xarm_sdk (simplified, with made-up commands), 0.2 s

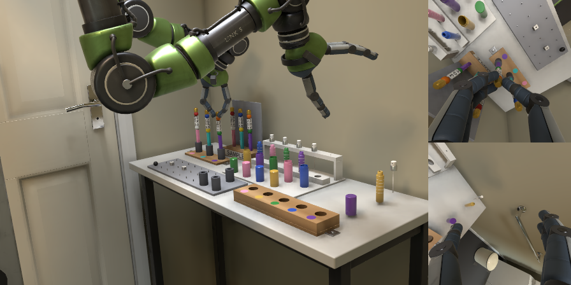R 578 -348 300, 78 -24 -58, 47 -39 79, 126, tips 0 -75 146, 12 74 147, -12 74 147. L 649 226 168, 0 0 -100, -73 69 0, 5, tips 0 12 146, 12 -9 147, -12 -10 147. Base. Camera -174 -952 416, 55 80 -24, 81 -58 -7
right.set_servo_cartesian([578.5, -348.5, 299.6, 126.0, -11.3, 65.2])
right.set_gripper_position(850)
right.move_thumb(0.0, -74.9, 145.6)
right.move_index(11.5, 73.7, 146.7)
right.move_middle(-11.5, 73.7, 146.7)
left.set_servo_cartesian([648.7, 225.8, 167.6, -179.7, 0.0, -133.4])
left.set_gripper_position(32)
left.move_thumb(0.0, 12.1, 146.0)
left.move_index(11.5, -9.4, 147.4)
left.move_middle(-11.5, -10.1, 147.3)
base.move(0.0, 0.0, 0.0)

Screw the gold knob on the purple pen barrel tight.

right.set_servo_cartesian([578.2, -348.5, 299.8, 126.0, -11.2, 65.2])
right.move_index(11.5, 73.6, 146.8)
right.move_middle(-11.5, 73.6, 146.8)
left.set_servo_cartesian([650.2, 225.5, 167.6, -179.8, -0.1, -147.9])
left.set_gripper_position(0)
left.move_thumb(0.0, 7.1, 144.0)
left.move_index(11.5, -5.4, 145.4)
left.move_middle(-11.5, -6.1, 145.3)
base.move(0.0, 0.1, 0.0)
